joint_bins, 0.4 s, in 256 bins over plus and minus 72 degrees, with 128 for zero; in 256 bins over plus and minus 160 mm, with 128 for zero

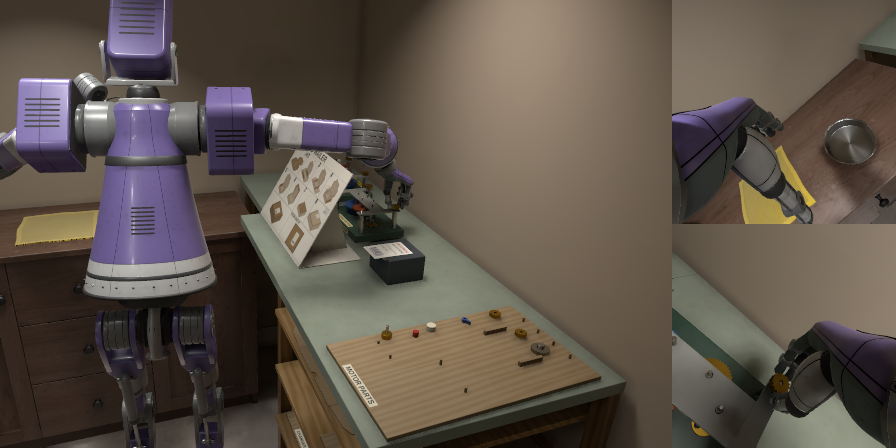R joints 110 103 -115 89 51 -56 74, 292 -687 108, -1 0 -100, 34 -94 0, 23, tips 16 28 124, 24 66 125, 6 66 125, -10 42 56. L joints 69 42 -40 117 44 -99 48, 495 175 244, 0 0 -100, -100 0 0, 96, tips 15 12 123, 21 -106 124, 4 -106 125, -13 -107 122. Torso joints 512. Base. Camera -1251 -187 725, 90 -18 -39, -18 -98 4

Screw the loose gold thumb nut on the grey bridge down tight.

129 132 127 123 147 147 85 35 129 136 126 127 127 128 128 124 127 128 126 134 127 128 128 128 128 129 128 255 128 128 128 128 128 128 128 128 128 128 128 128 129 128 128 128
